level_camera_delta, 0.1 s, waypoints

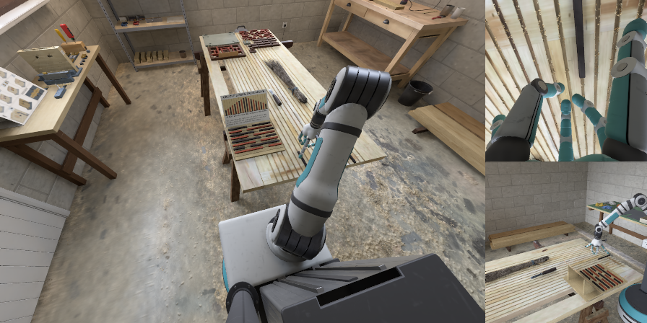R 372 725 612, 2 100 2, -67 0 74, 20, tips 0 -18 146, 111 -36 131, 11 15 146, -11 14 147, -113 -37 129. Base. Head -15 56. Camera 1538, 0 83 56, 100 0 0

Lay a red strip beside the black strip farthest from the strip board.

R425497513499532502501i502499498m500500500r500501500l500500500 B500500500 E501500
